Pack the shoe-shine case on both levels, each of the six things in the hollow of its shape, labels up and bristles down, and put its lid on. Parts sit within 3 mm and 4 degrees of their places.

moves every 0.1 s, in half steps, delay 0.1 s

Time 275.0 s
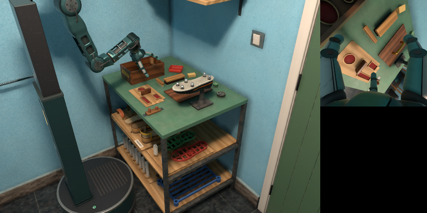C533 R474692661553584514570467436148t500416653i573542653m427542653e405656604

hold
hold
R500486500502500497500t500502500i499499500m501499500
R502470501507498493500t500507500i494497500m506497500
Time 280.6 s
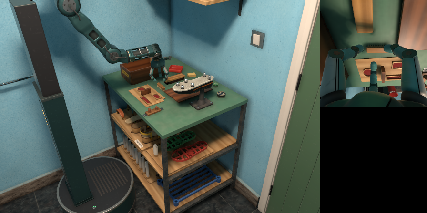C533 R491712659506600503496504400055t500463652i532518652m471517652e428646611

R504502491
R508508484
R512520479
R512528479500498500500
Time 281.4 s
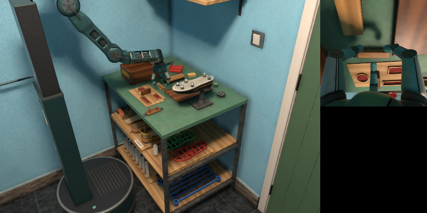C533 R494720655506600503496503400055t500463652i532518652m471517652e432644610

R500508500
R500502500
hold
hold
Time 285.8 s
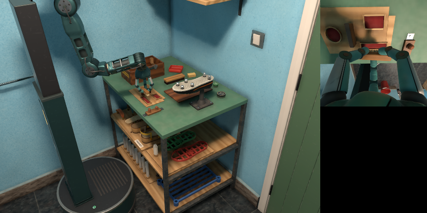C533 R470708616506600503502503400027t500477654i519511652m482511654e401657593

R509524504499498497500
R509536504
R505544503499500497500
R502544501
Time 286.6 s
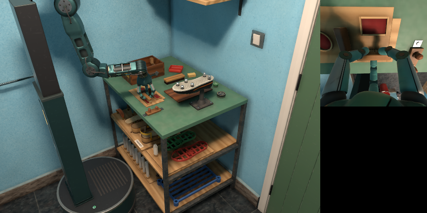C533 R472720617509600503504502400027t500478654i519511652m482511654e402657593

hold
hold
hold
hold
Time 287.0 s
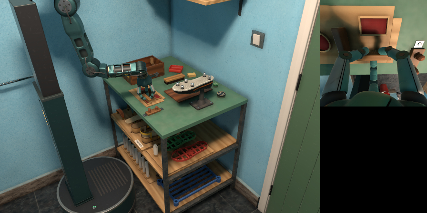C533 R472721617509600503504502400027t500478654i519511652m482511654e402657593

hold
Rt500495498i504502499m496502499
hold
Rm496502499
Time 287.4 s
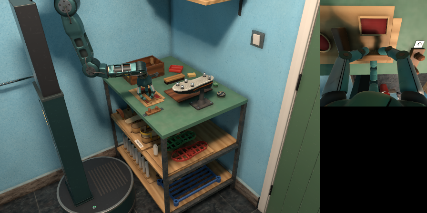C533 R472721617509600503503502400028t500477654i520511651m481511654e402657593

Rt500492500i505503500m495503500
Rt500493501i505503501m495503500
Rt500496500i503502501m495503500
Rt500499500m494504500
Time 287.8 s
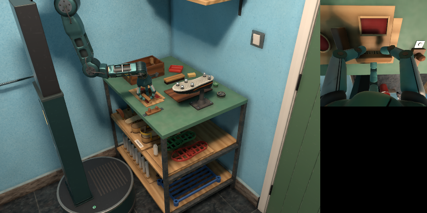C533 R472721617509600503504502400042t500468652i525515651m476514653e402657593

Ri500500501m493504501
Rt500500501m497502501
Rm501499500
Rt500501500m504498499
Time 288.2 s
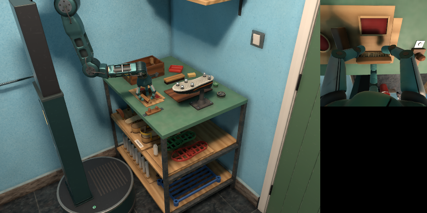C533 R472721617509600503504502400049t500467653i527515652m470518654e402657593

hold
hold
hold
hold
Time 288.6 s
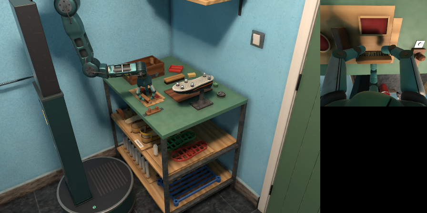C533 R472721617509600503504502400046t500468653i526515652m473516653e402657593

hold
hold
hold
hold
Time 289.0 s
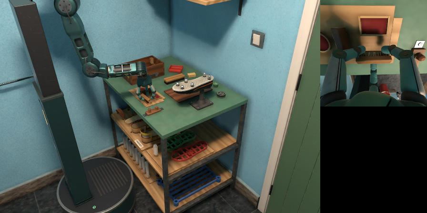C533 R472721617509600503504502400045t500468653i526515652m473516653e402657593

hold
hold
hold
hold
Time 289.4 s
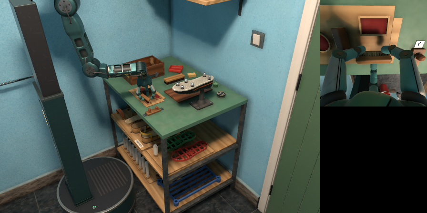C533 R472721617509600503504502400045t500468653i526515652m473516653e402657593

hold
hold
hold
hold
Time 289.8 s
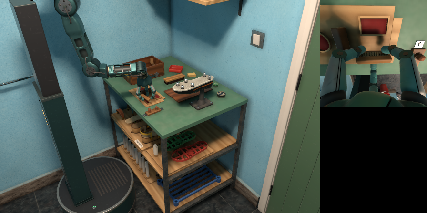C533 R472721617509600503504502400045t500468653i526515652m473516653e402657593

hold
hold
hold
hold
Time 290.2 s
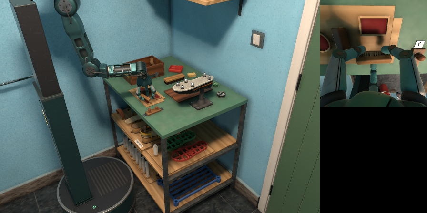C533 R472721617509600503504502400045t500468653i526515652m473516653e402657593

hold
hold
hold
hold
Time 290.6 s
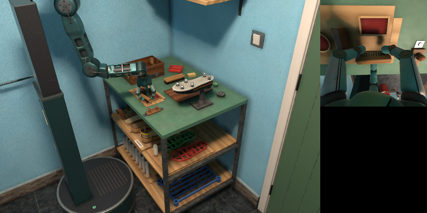C533 R472721617509600503504502400045t500468653i526515652m473516653e402657593

Rt500507501i496498501
hold
Rt500508500i496498501
Rt500507499i495497500
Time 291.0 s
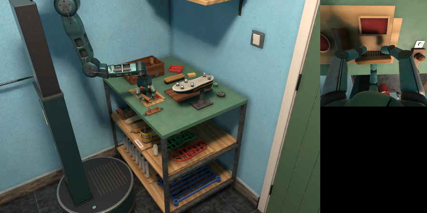C533 R472721617509600503504502400041t500473653i524514653m473516653e402657593

Ri494497499
Ri495497499
hold
hold
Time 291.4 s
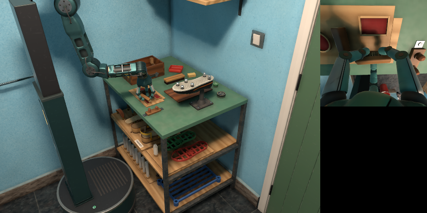C533 R472721617509600503504502400032t500480653i519511653m473516653e402657593

hold
hold
hold
R502500501498500503500
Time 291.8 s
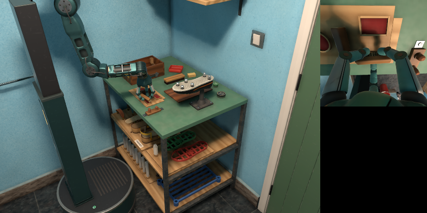C533 R472721617509600503504502400031t500480653i518510652m473516653e402657593

R502500501494500508500
R502502501491500513500
R502504501492500516500
R502502501492500516500
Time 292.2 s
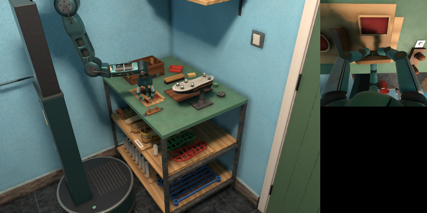C533 R472721617503600499503499400031t500480653i517510652m473516653e405657594

R500500500492500512500
R497500498
R495500497499500502500
R495500497
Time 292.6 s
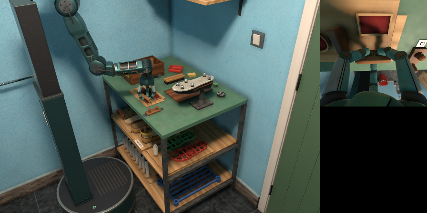C533 R472722617495600494504494400031t500480653i517510652m473516653e410656595

R495500497
hold
R498500499
Rt500501500
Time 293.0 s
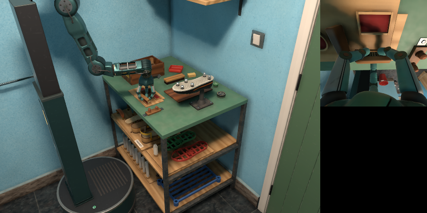C533 R471722617495600494504494400031t500480653i517510652m473516653e409656595

R502500501
R503500502
R505498503
R507498504
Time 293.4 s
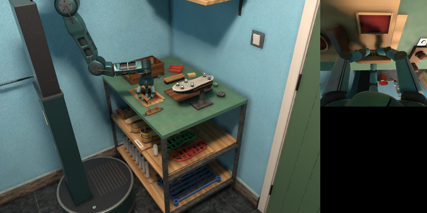C533 R471722617495600494504494400030t500481653i517510652m473516653e410656595

R507500504t500499500
R505500503
R503500502
hold
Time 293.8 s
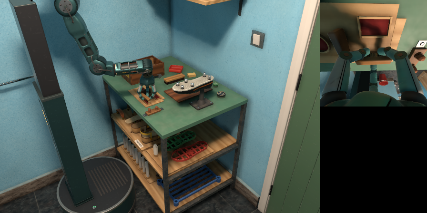C533 R472722618495600494504494400031t500480653i517510652m473516653e411655595

R500498500
R498498499
R497498498
hold
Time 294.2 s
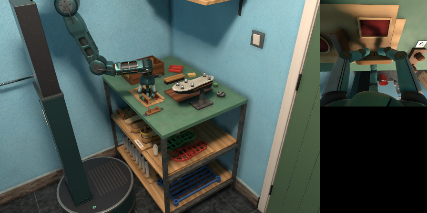C533 R472721618495600494504494400031t500480653i517510652m473516653e411655595

hold
hold
hold
hold
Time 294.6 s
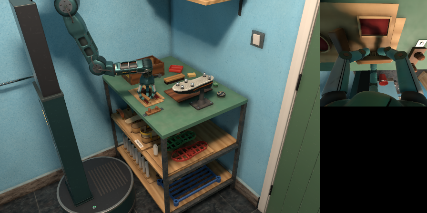C533 R472721617495600494504494400031t500480653i517510652m473516653e411655595

hold
hold
hold
hold
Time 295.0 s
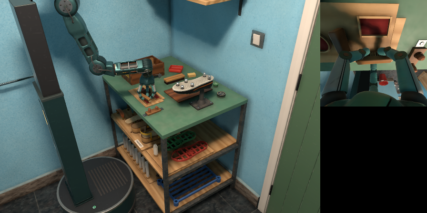C533 R472721617495600494504494400031t500480653i517510652m473516653e411655595

hold
hold
hold
hold
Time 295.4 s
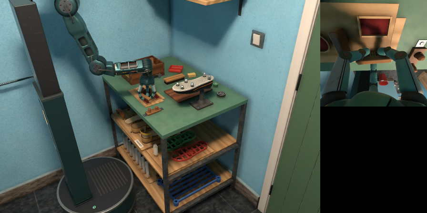C533 R472721617495600494504494400031t500480653i517510652m473516653e411655595

hold
hold
hold
hold
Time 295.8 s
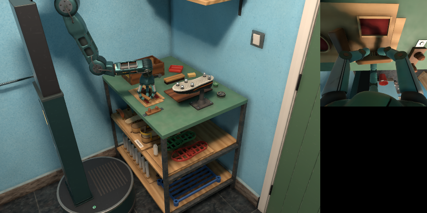C533 R472721617495600494504494400031t500480653i517510652m473516653e411655595

hold
hold
hold
hold
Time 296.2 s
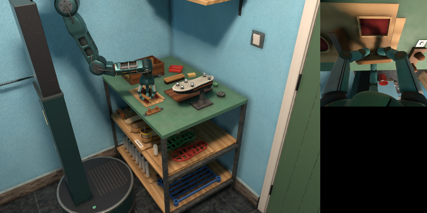C533 R472721617495600494504494400031t500480653i517510652m473516653e411655595

hold
hold
hold
hold
